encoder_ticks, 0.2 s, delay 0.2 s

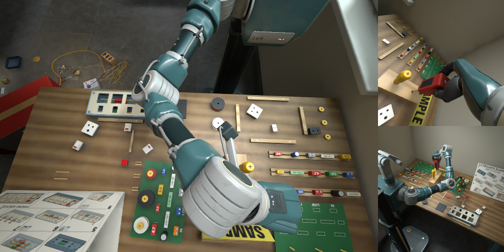R joints 76 30 -43 77 96 -90 -50, 605 -61 258, 16 12 -98, -3 99 12, 36, tips 15 20 125, 23 70 126, 6 71 126, -10 43 56, -22 42 51. Torso joints 641. Base. Camera 583 -227 667, -33 -1 -95, -5 100 1
2917,2386,1562,2928,3138,1020,1480,36,15,20,125,23,70,126,6,71,126,-10,43,56,-22,42,51,641,0,0,2048

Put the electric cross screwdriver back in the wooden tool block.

2913,2388,1559,2929,3139,1025,1476,21,19,63,107,22,48,119,5,50,117,-10,43,56,-22,42,51,641,0,0,2048
